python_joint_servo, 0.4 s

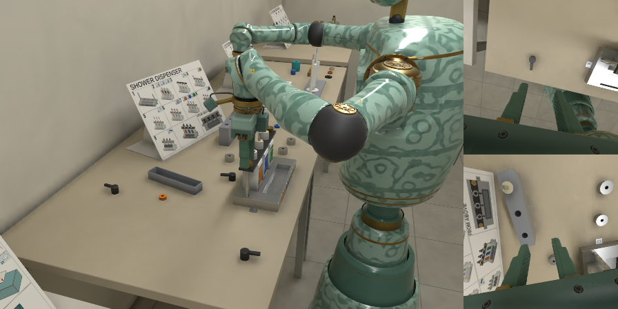R joints 88 46 -82 80 -131 111 89, 547 -305 210, 0 1 -100, -100 1 0, 34. L joints 99 78 -85 128 135 -118 -89, 350 338 270, 0 0 -100, 1 -100 0, 39. Torso joints 378. Base. Camera 124 1206 730, 26 -86 -45, -96 -29 0
right.servo_j([1.538, 0.795, -1.438, 1.394, -2.282, 1.935, 1.548])
right.gripper.move(0.034)
left.servo_j([1.723, 1.360, -1.491, 2.237, 2.365, -2.060, -1.556])
left.gripper.move(0.039)
torso.move(0.378)
base.move(0.000, 0.000, 0.000)

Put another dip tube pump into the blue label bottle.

right.servo_j([1.476, 0.731, -1.445, 0.974, -2.238, 1.788, 1.266])
left.servo_j([1.723, 1.361, -1.492, 2.236, 2.365, -2.061, -1.557])
